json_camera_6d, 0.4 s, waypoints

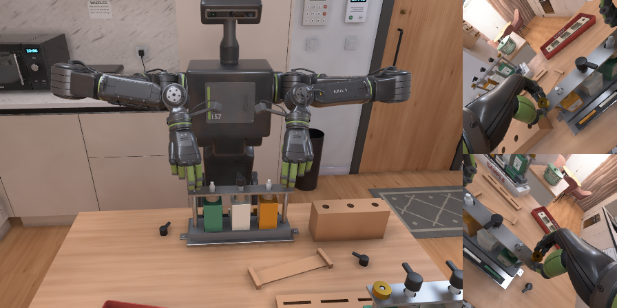R -100 75 876, 0 88 47, 27 46 -85, 18, tips 15 30 124, 24 64 126, 5 61 124, -10 43 56, -22 41 51. L 152 70 897, 0 89 46, 13 -45 88, 19, tips 15 -30 124, 24 -64 125, 7 -63 125, -10 -43 56, -22 -42 51. Base. Camera 664, 0 -88 -47
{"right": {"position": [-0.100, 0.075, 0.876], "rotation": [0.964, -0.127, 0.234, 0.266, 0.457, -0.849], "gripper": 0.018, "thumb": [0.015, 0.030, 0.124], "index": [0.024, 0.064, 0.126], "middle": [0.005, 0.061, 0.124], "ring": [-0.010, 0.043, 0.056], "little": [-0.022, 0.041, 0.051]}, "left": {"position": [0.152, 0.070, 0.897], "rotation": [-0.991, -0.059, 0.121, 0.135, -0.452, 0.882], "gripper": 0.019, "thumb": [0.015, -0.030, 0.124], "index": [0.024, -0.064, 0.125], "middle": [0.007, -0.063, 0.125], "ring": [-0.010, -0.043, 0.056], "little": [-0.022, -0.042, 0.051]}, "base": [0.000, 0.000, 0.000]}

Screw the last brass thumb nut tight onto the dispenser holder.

{"right": {"position": [-0.100, 0.079, 0.879], "rotation": [0.964, -0.126, 0.235, 0.266, 0.463, -0.845], "gripper": 0.004, "thumb": [0.018, 0.046, 0.119], "index": [0.022, 0.054, 0.123], "middle": [0.006, 0.056, 0.122], "ring": [-0.010, 0.044, 0.056], "little": [-0.021, 0.041, 0.051]}, "left": {"position": [0.152, 0.070, 0.896], "rotation": [-0.991, -0.060, 0.122, 0.136, -0.452, 0.881], "gripper": 0.004, "thumb": [0.017, -0.049, 0.118], "index": [0.022, -0.052, 0.121], "middle": [0.006, -0.056, 0.123], "ring": [-0.010, -0.042, 0.057], "little": [-0.021, -0.041, 0.051]}, "base": [0.000, 0.000, 0.000]}
